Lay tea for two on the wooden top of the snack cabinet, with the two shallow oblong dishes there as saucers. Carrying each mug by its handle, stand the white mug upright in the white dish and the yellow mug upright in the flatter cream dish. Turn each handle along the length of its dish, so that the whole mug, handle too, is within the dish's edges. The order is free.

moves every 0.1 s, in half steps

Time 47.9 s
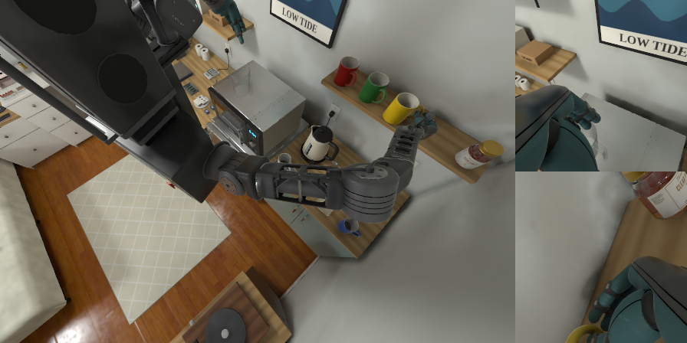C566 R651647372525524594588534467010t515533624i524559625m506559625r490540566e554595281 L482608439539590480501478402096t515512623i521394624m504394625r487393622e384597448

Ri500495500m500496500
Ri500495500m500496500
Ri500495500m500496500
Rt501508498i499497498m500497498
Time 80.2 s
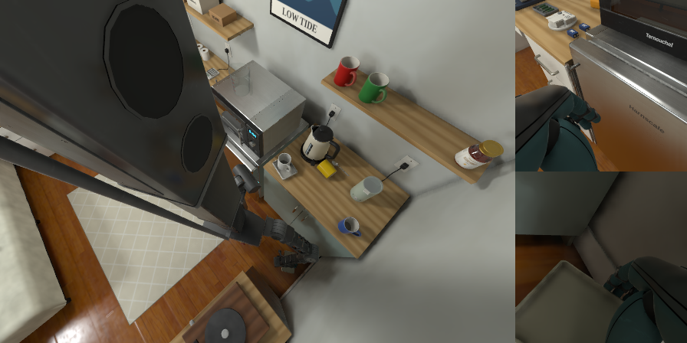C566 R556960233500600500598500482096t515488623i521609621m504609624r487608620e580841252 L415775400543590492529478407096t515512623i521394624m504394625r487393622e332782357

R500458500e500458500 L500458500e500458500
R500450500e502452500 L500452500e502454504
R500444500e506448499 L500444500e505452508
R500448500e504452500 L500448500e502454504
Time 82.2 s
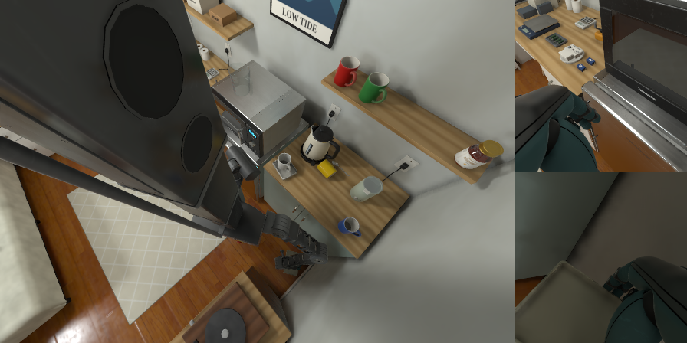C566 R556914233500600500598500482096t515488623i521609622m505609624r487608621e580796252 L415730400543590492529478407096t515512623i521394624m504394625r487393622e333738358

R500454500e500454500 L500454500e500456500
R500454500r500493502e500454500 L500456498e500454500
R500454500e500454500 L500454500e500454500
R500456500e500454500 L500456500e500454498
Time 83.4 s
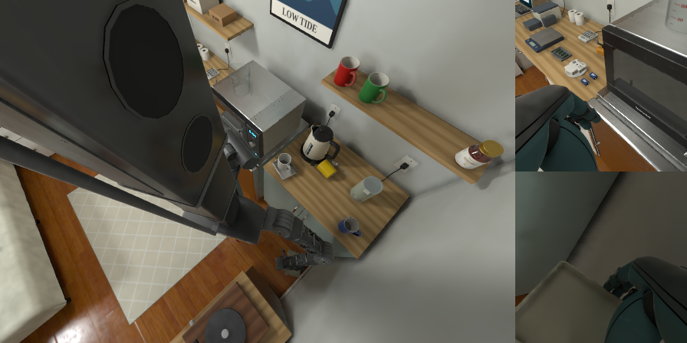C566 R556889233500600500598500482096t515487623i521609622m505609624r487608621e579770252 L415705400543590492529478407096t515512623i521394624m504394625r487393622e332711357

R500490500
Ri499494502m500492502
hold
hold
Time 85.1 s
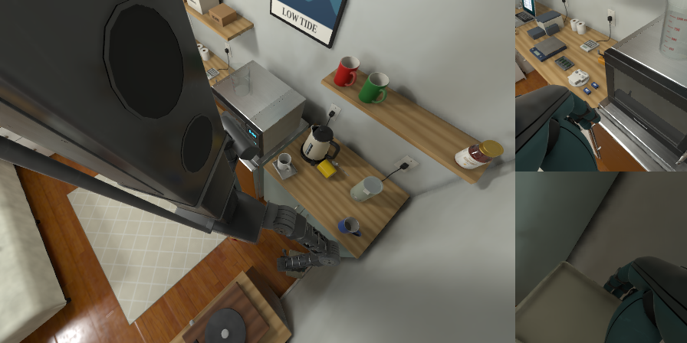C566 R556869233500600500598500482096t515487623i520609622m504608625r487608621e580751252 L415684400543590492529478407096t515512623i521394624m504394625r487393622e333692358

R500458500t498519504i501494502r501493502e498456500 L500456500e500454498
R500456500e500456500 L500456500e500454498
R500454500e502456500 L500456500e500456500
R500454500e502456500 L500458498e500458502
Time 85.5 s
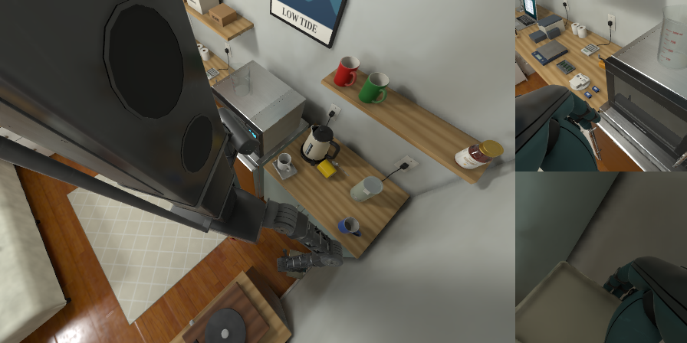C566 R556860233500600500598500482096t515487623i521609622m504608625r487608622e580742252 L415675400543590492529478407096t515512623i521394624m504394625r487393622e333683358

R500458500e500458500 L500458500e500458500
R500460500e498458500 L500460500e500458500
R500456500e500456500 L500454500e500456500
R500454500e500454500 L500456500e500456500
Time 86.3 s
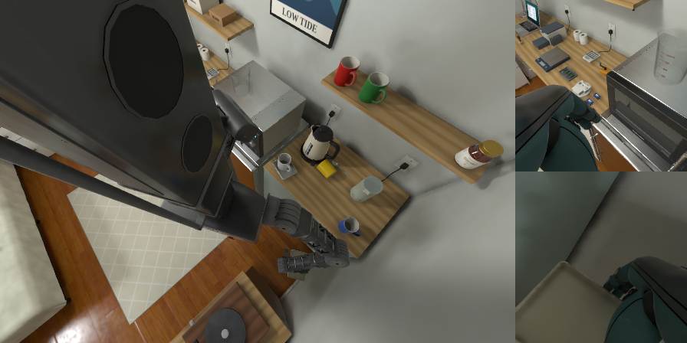C566 R556843233500600500598500482096t515487623i521609622m504608625r487608622e580725252 L415658400543590492529478407096t515512623i521394624m504394625r487393622e332666358

R500452500e500454500 L500454500e500454502
R500454500e500454500 L500454500e500454500
R500456500e500456500 L500456500e500454500
R500458500e500458500 L500458500e500456498
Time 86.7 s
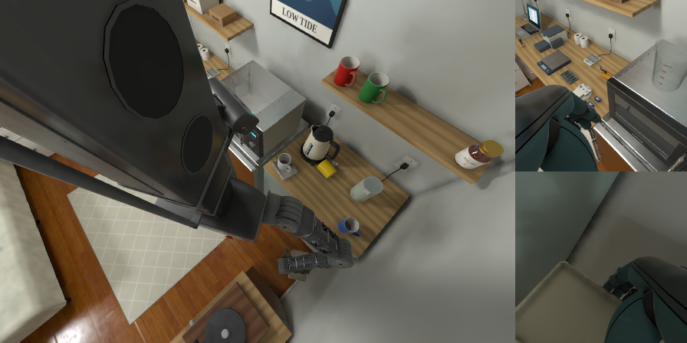C566 R556834233500600500598500482096t515487623i521609622m504608625r487608622e580716252 L415649400543590492529478407096t515512623i521394624m504394625r487393622e333657358

R500458498e500458500 L500458500e500458500
R500454500e502454500 L500454500e500456502
R502454500i500495501m500492501e500454500 L500456500e500456500
R500454500e500454500 L500454500e500454500
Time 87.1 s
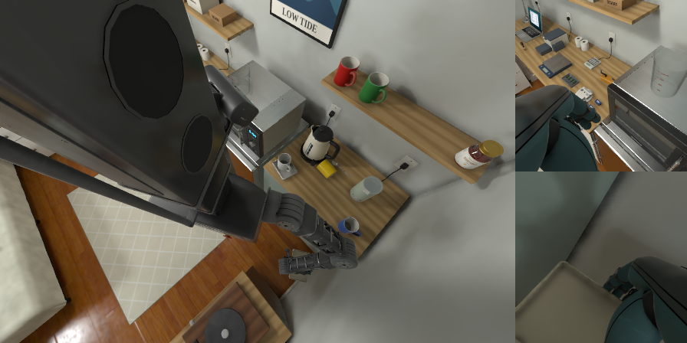C566 R556825233500600500598500482096t515487623i521609622m504608625r487608622e580707252 L415640400543590492529478407096t515512623i521394624m504394625r487393622e333648358

R500454500e500454500 L500456500e500454500
R500454500e500454500 L500454500e500454500
R500454500e500454500 L500454500e500454500
R500454500e500454500 L500454500e500454500
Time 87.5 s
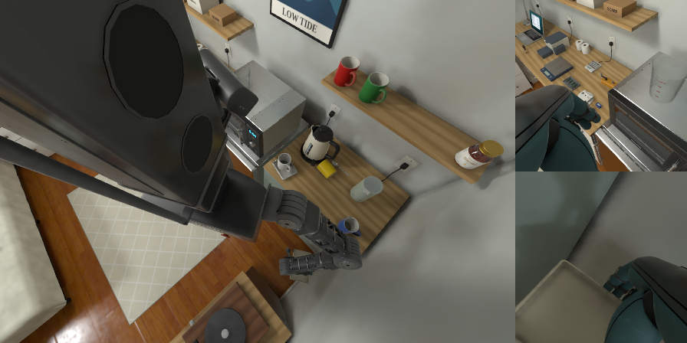C566 R556816233500600500598500482096t515487623i521609621m504608625r487608622e580698252 L415631400543590492529478407096t515512623i521394624m504394625r487393622e333639358

R500452500e500454500 L500452500e500454500
R500454500e500454500 L500454500e500454500
R500456500e500456500 L500456500e500456500
R500456500e500456500 L500458500e500456500
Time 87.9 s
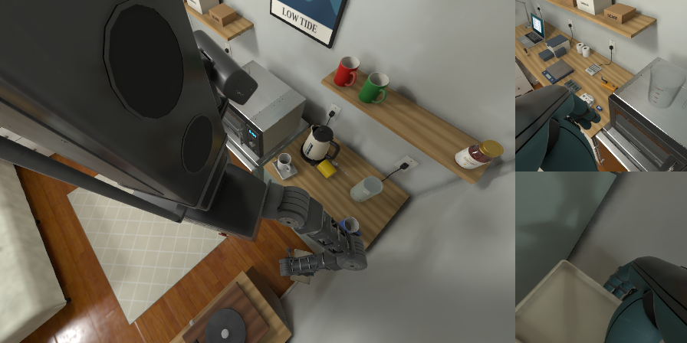C566 R556806233500600500598500482096t515487623i521609621m504608625r487608622e580688252 L415622400543590492529478407096t515512623i521394624m504394625r487393622e333630358

R500454500e500454500 L500456500e500456500
R500454500e500454500 L500456500e500454498
R500458500e498458500 L500458500e498456498
R500464500e496462500 L500464500e497458494
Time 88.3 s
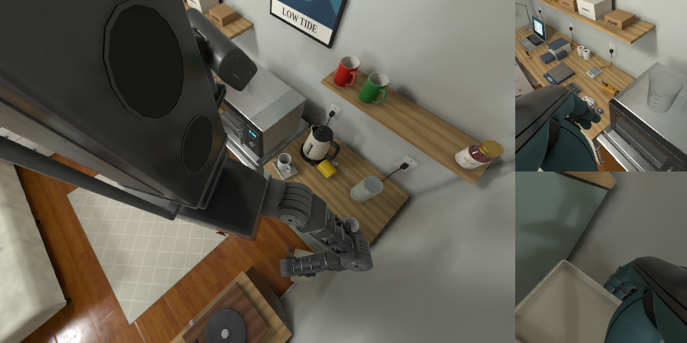C566 R556798233500600500598500482096t515487623i521609621m504608625r487608622e580680252 L415613400543590492529478407096t515512623i521394624m504394625r487393622e332621357

R500472500e494468501 L500470500e495464494
R500480500e496476500 L500478500e498474496
R500486500e500486500 L500486500e500486500
hold
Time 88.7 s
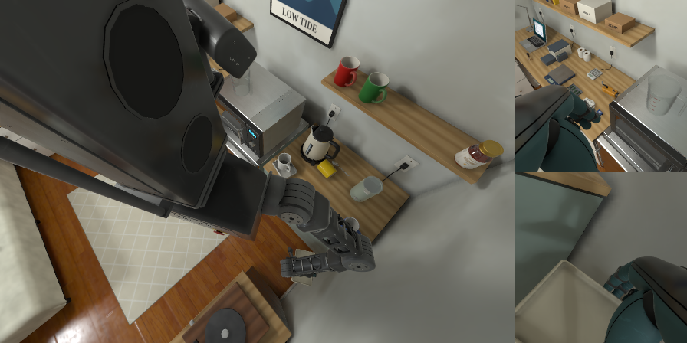C566 R556793233500600500598500482096t515487623i521609621m504608625r487608622e579675252 L415609400543590492529478407096t515512623i521394624m504394625r487393622e332615357

hold
hold
hold
R495488492500504500500
R489478487502508500500
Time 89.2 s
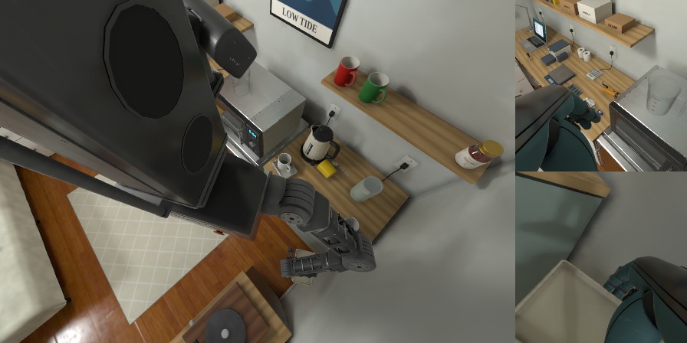C566 R556793233500600500598500481096t515487623i521609621m504608625r487608622e580674252 L415608400543590492529478407096t515512623i521394624m504394625r487393622e332615357

R480466478502514500500
R473458472500520500500
R466448463500526500500
R464440457500528500500
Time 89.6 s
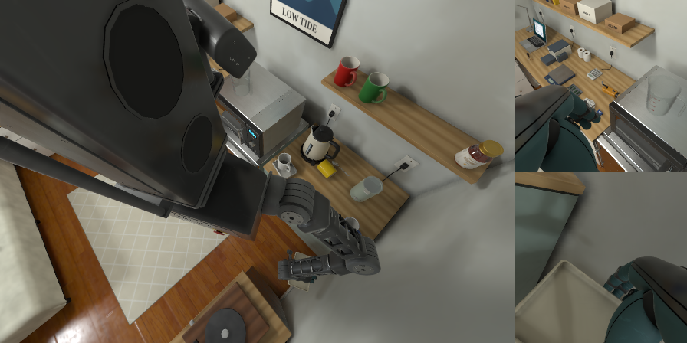C566 R551784228500600500595500469096t515487623i521609621m504608625r487608622e581671250 L415608400543590492529478407096t515512623i521394624m504394625r487393622e332615357

R459434454500530500500
R459432454500532500500
R459432452500532500500
R457432452502532502500
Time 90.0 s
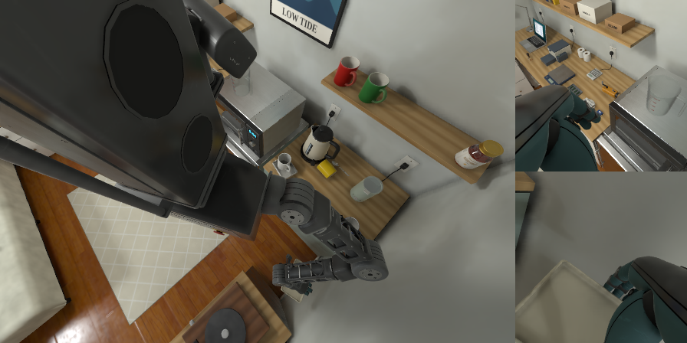C566 R544773219500600500587500451096t515487623i521609621m504608625r487608622e583666246 L415608400543590492529478407096t515512623i521394624m504394625r487393622e332615357

R459434454502532502500
R461436456500530500500
R466444461500526500500
R471452467500522500500
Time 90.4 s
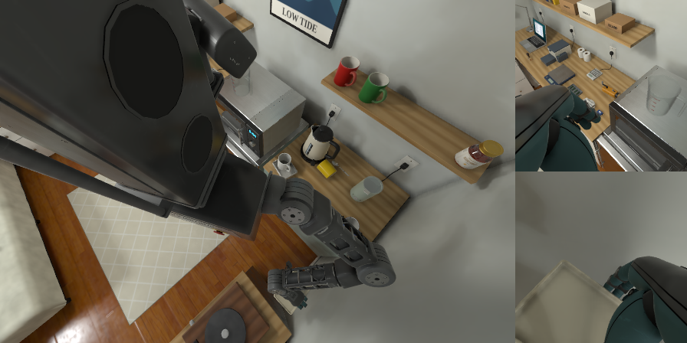C566 R535758209500600500573500432096t515487623i521609621m504608625r487608622e584661244 L415608400543590492529478407096t515512623i521394624m504394625r487393622e332615357

R478464476500516500500
R484474483500512500500
R491486491
hold
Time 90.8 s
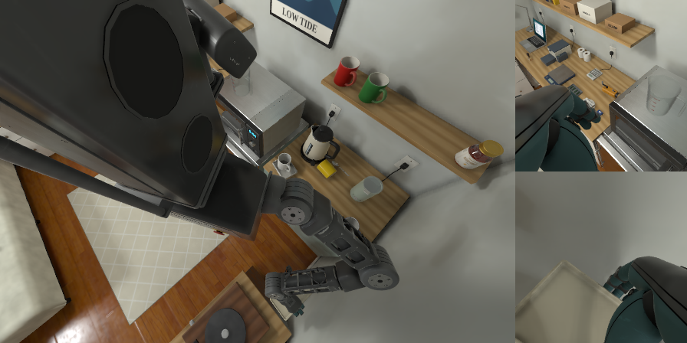C566 R531753206500600500567500426096t515487623i521609621m504608625r487608622e584660242 L415608400543590492529478407096t515512623i521394624m504394625r487393622e332615357

hold
hold
B501501503
B504505510
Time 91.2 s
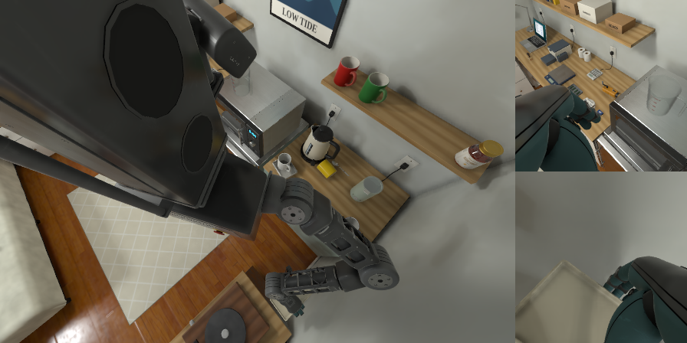C566 R532753206500600500567500426096t515487623i521609621m504608625r487608622e584660243 L414608400543590492529478407096t515512623i521394624m504394625r487393622e332615357

B507512522
B511519535
B516525547
B521530558
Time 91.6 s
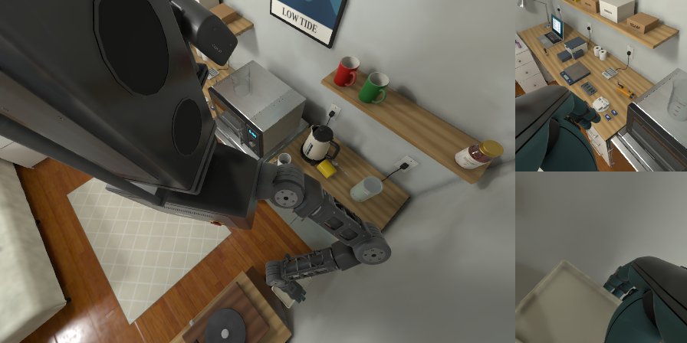C566 R534753218500600500573500432096t515487623i521609621m504608625r487608622e583660259 L400609401544590496537478410096t515512623i521394624m504394625r487393622e322615351

B526534567
B530537574
B534538579
B538539582
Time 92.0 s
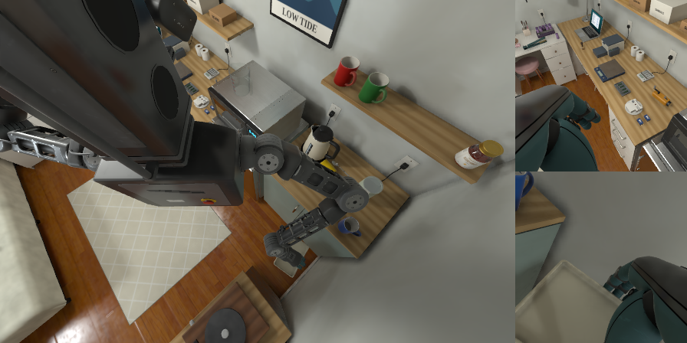C566 R535753253500600500587500450096t515487623i521609621m504608625r487608622e575660299 L364608402544590506557478421096t515512623i521394624m504394625r487393622e301615337

B541537584
L500500500 B543535584
B544530583
B543526578
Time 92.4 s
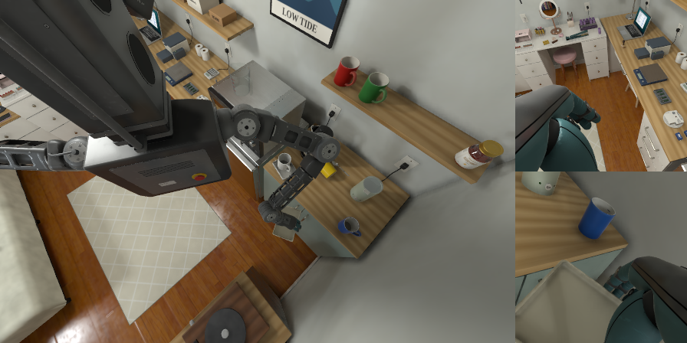C566 R532753289500600500595500469096t515487623i521609621m504608625r487608622e560660347 L334608399542590515572478434096t515512623i521394624m504394625r487393622e284615320

B540522572
B536518564
B532513556
B526509545
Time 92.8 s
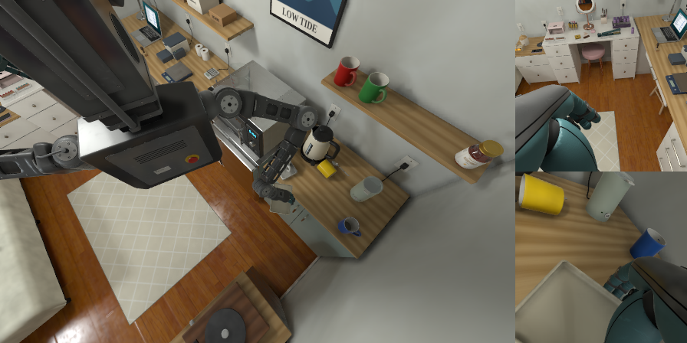C566 R526753324500600500599500489096t515487623i521609621m504608625r487608622e543660383 L310608392538590523583478449096t515512623i521394624m504394625r487393622e277615306

B519506533
B512504520
hold
hold
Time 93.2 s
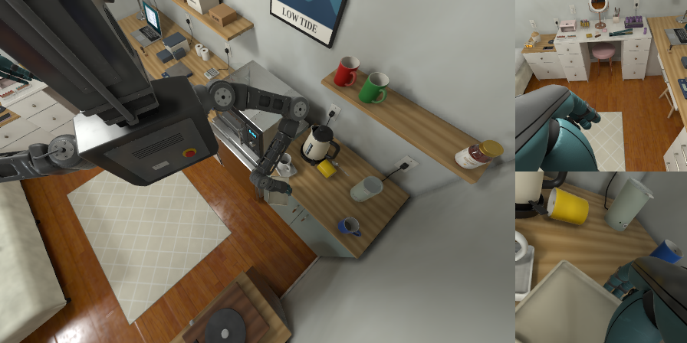C566 R523753333500600500600500494096t515487623i521609621m504608625r487608622e535660396 L304608390537590525586478454096t515512623i521394624m504394625r487393622e275615301

hold
hold
hold
hold
R514500497500504500500
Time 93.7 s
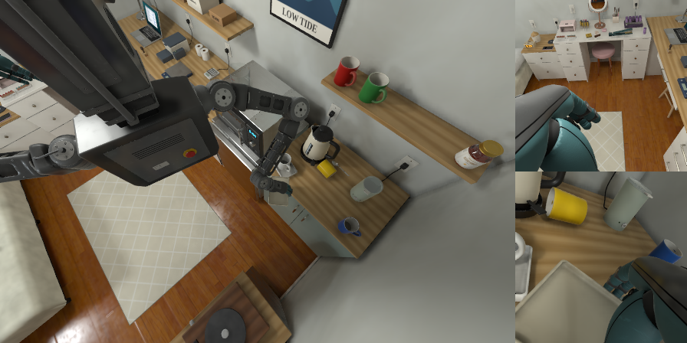C566 R524753333500600501600500494096t515487623i521609621m504608625r487608622e536660396 L305608390537590525586478454096t515512623i521394624m504394625r487393622e276615301

R527502493500508500500
R547502489500514500500
R561502484500518500500
R578502480500524500500
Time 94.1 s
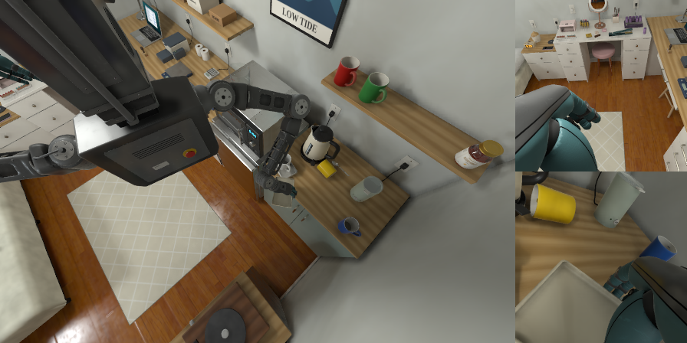C566 R532753331500600501599500485096t515487623i521609621m504608625r487608622e537657397 L304608390537590525586478454096t515512623i521394624m504394625r487393622e276615301

R590504477498528500500
R596506477498530500500
R598504476500530500500
R598504474500530500500
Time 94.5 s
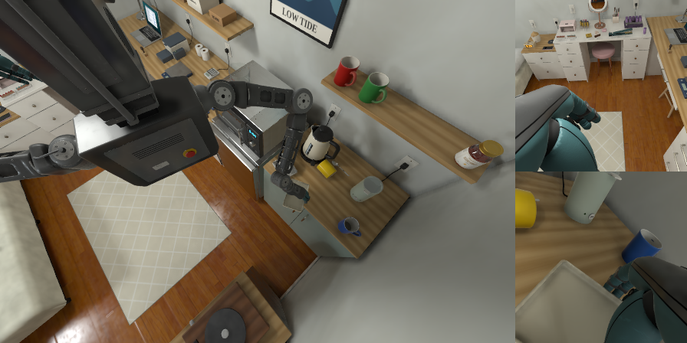C566 R550754326500600501594500466096t515487623i521609621m504608625r487608622e538652399 L304608390537590525586478454096t515512623i521394624m504394625r487393622e276615301

R598504476498530500500
R596504475498530500500
R598506476500530500500t498520504m501492501r500494502
R598510478500528500500
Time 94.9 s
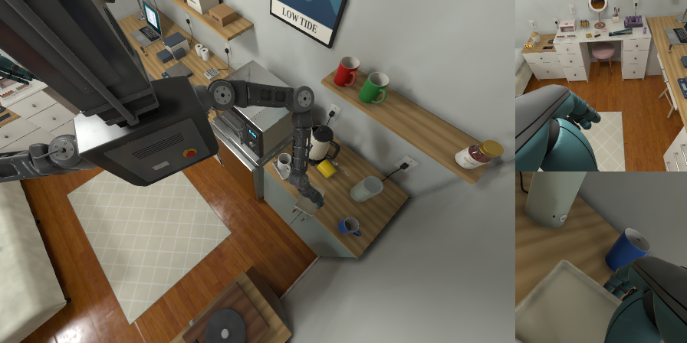C566 R570755321500600501585500447096t515487623i521609621m504608625r487608622e539650398 L305608390537590525586478454096t515512623i521394624m504394625r487393622e276615301

R597514486498526500500
R594522499498522500500
R592530511500518500500
R582538514500514500500
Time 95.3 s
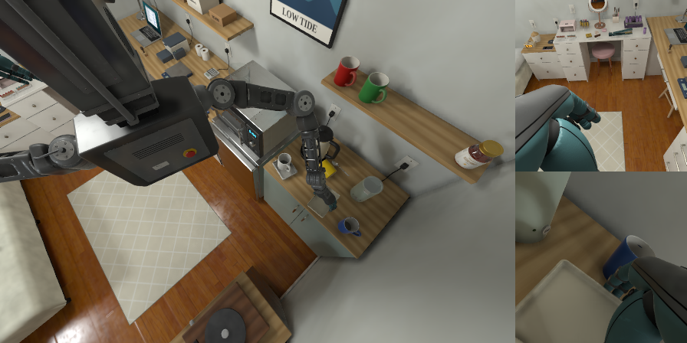C566 R589760320500600500575501434096t515487623i521609621m504608625r487608622e539652393 L305608390537590525586478454096t515512623i521394624m504394625r487393622e276615301

R568540513500510500500
R547542507500506500500
R528542503500504498500
R512536501
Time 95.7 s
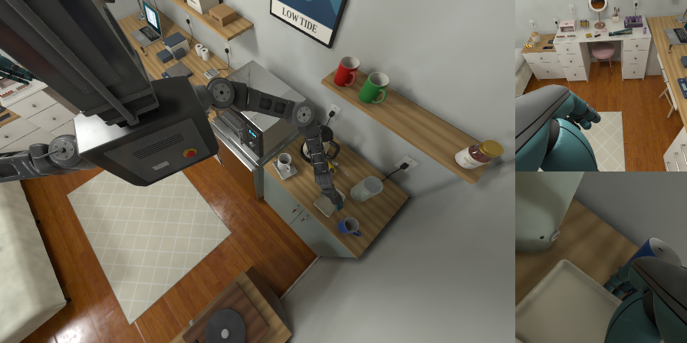C566 R599768322500600500572500430096t515487623i521609621m504608625r487608622e538656384 L305608390537590525586478454096t515512623i521394624m504394625r487393622e276615301

R504528502
R502514502500500500500
R502506500
hold
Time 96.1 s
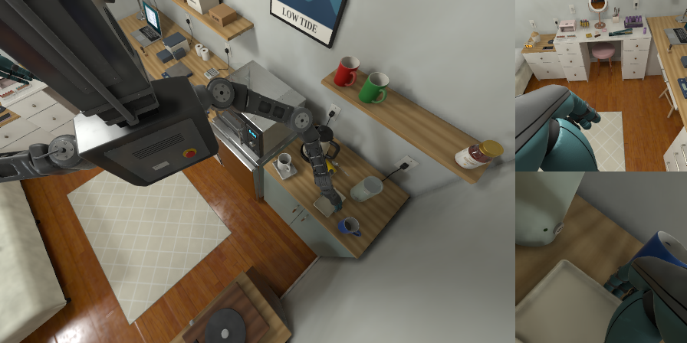C566 R600772323500600500571500430096t515487623i521609621m504608625r487608622e537659381 L304608390537590525586478454096t515512623i521394624m504394625r487393622e276615301

hold
hold
R500502502
R502506504
R504510504
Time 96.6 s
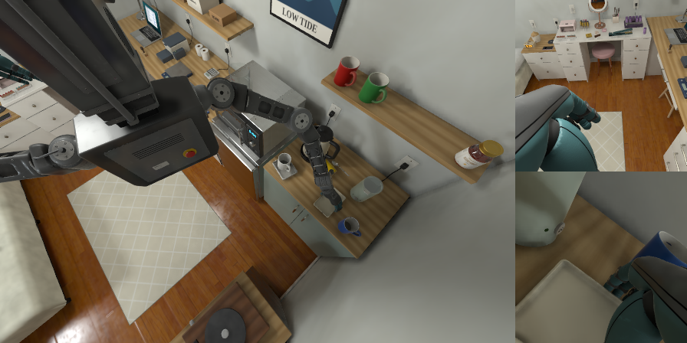C566 R600772323500600500571500430096t515487623i521609621m504608625r487608622e537659381 L305608390537590525586478454096t515512623i521394624m504394625r487393622e276615301

R504510502
R504508502
R504506502
R504506500
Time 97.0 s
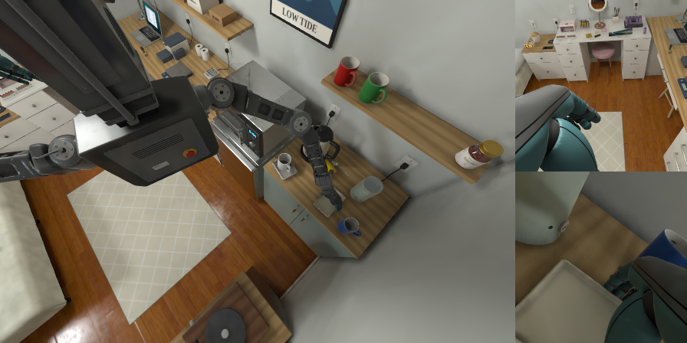C566 R601775323500600500571500430096t515487623i521609621m504608625r487608622e536660378 L304608390537590525586478454096t515512623i521394624m504394625r487393622e276615301

R500506500
R498506500
R500500500
hold
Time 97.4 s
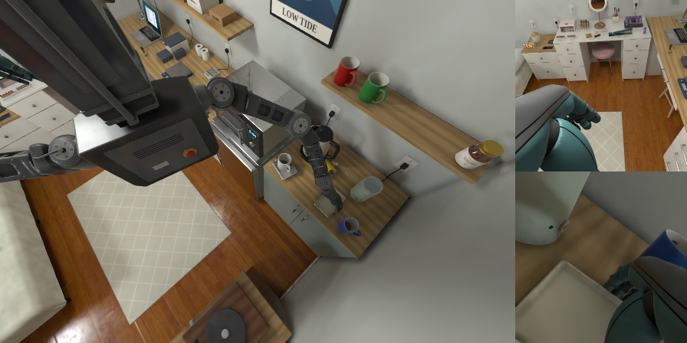C566 R601775323500600500571500430096t515487623i521609621m504608624r487608622e536660377 L305608390537590525586478454096t515512623i521394624m504394625r487393622e276615301

hold
R498500500
hold
hold
Rt499513503i500496501m500494501r501496501
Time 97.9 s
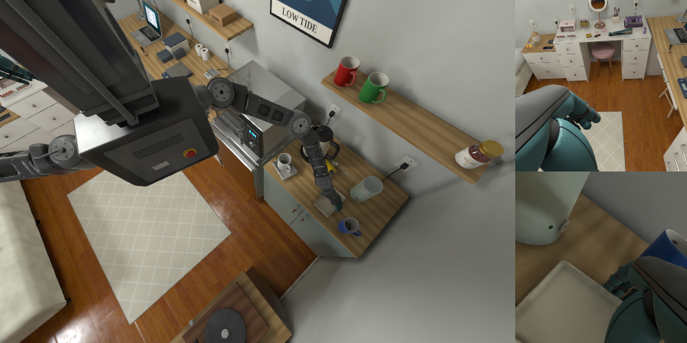C566 R601775323500600500571500430096t515487623i521609621m504608624r487608622e536660377 L305608390537590525586478454096t515512623i521394624m504394625r487393622e276615301

Rt500503501i500499500m500499500r500499500
Rt500498499i500502499m500502499r500502499
Rt500496498i500504498m500504498r500504498
Rt500493496i500507495m500508495r500508495
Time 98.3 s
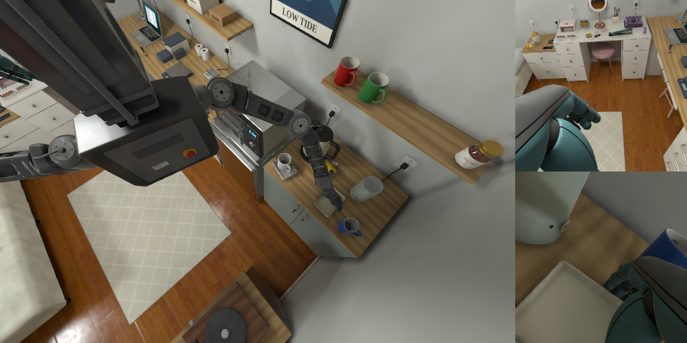C566 R601775323500600500571500430096t515484621i521612620m504612623r487611620e536660377 L305608390537590525586478454096t515512623i521394624m504394625r487393622e276615301

Rt500492496i500506497m500506496r500507495
Rt500495497i500501500
Ri500499501
R498494500i500499501
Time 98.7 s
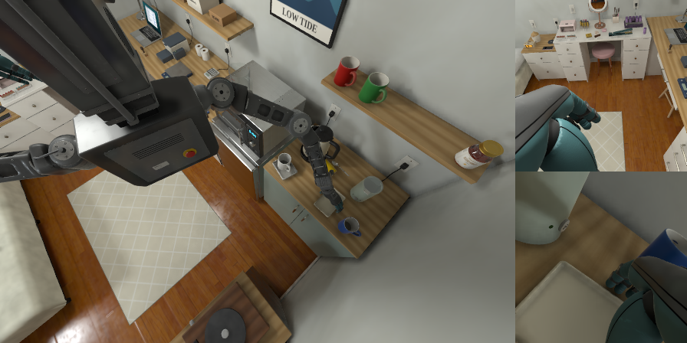C566 R601775323500600500571500430096t516478618i521615618m504617619r487617616e536660377 L305608390537590525586478454096t515512623i521394624m504394625r487393622e276615301

R496476500500494500500r501500500
R496456502502488498500t500503501i500498501m500496502r501496502
R500432504502480496500t500512506i500488507m500488506r500488506
R500418504501476492500m500488505r500488505
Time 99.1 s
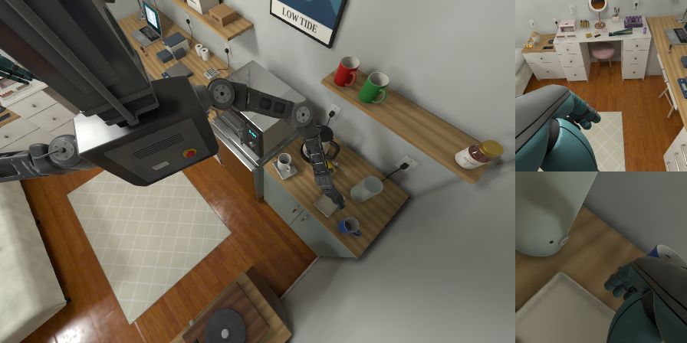C566 R601765323502600501578499437096t515484621i521610622m504609624r487609620e538657386 L304608390537590525586478454096t515512623i521394624m504394625r487393622e276615301

R500430516501470492500t500506503i500493503m500496502r500496502
R497460528503464490500t500504502i500496502m500497501r500497501
R498484536503462490500t500504502i500498501m500500501
R498492538505460489500t500501500i500501500m500497501
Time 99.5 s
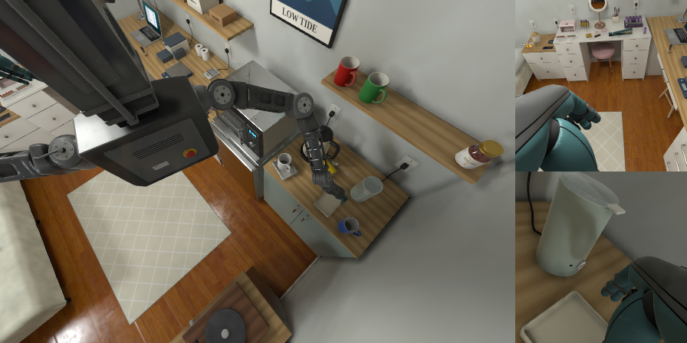C566 R601756329508600504590494458096t515491624i521603625m504605625r487604621e539653393 L304608390537590525586478454096t515512623i521394624m504394625r487393622e276615301

R500492542505460489500t499500500
R498494540505462489500t500499500
R498494540503462490500
R498494538503462490500
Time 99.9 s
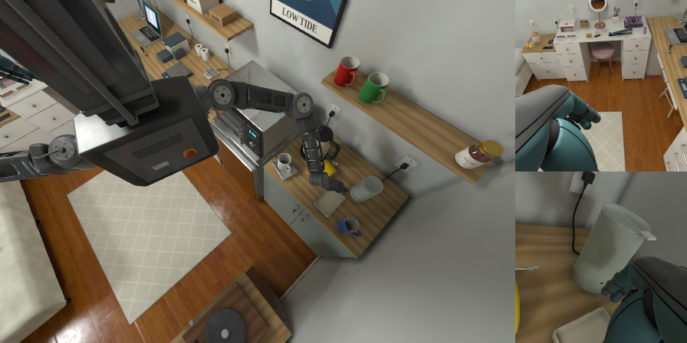C566 R601755338513599509598488484096t515490624i521604625m504603626r487604622e538654394 L305608390537590525586478454096t515512623i521394624m504394625r487393622e276615301

R498494538503460490500
R498494538505460491500
R500494540505462491500
R498494538505462489500
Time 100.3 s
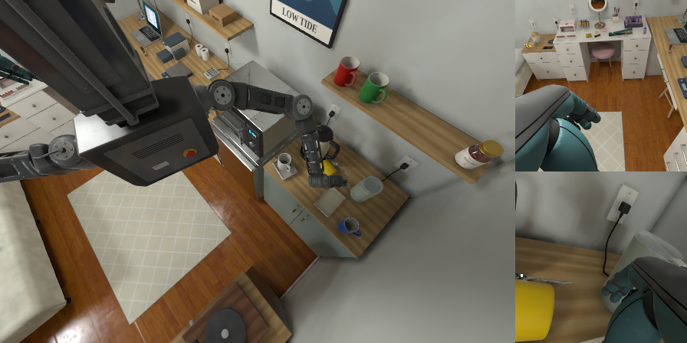C566 R601754345515598515598483507096t515491624i521604625m504603626r487604622e538655392 L305608390537590525586478454096t515512623i521394624m504394625r487393622e276615301

R498494538505462489500
R500492538503460490500
R502492538503460490500
R500492538505462489500
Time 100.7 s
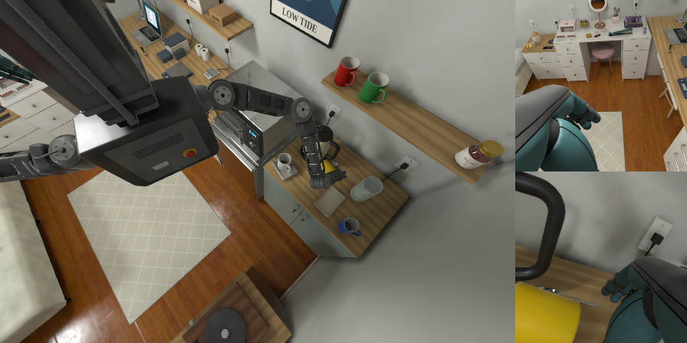C566 R601753353517596522591476533096t515491624i521604625m504603626r487604622e537657390 L305608390537590525586478454096t515512623i521394624m504394625r487393622e276615301

R497494534505464491500
R499494532503468492500
R501496526503474494500
R500496520503482494500
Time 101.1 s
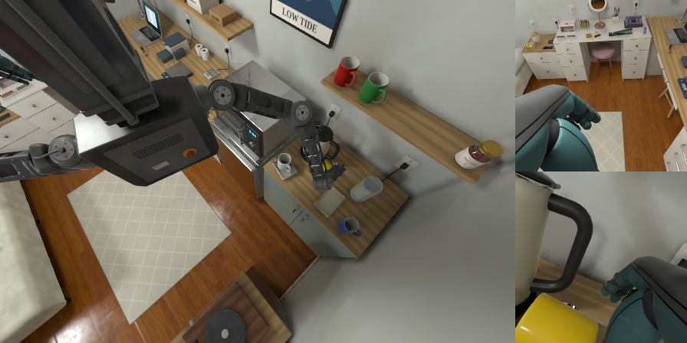C566 R600752360517594528579470553096t515491624i521604625m504603626r487604622e537659388 L305608390537590525586478454096t515512623i521394624m504394625r487393622e276615301

R501498510502490496500
hold
hold
hold
R507518507
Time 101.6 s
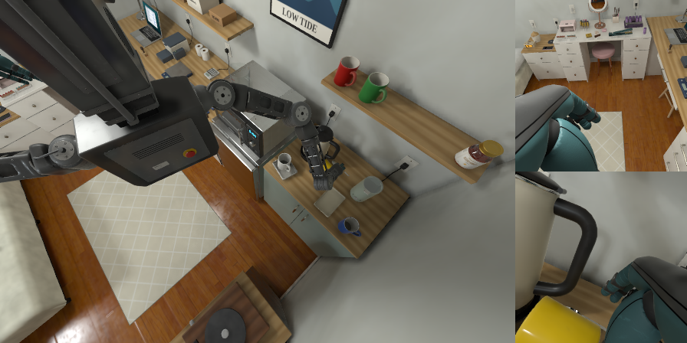C566 R601752361517594529577469555096t515491624i521604625m504603626r487604622e537660387 L305608390537590525586478454096t515512623i521394624m504394625r487393622e276615301

R511536513500500502500
R514550519
R514552517
R512550517
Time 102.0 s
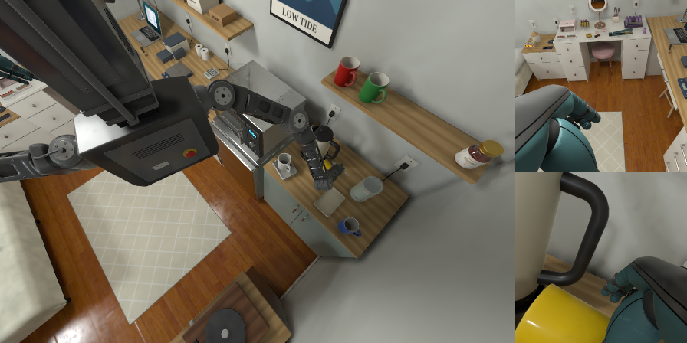C566 R603761365516594529577470556096t515491624i521604625m504603626r487604622e534665383 L305608390537590525586478454096t515512623i521394624m504394625r487393622e276615301

R507544513
R507532509
R505522506
R502510504
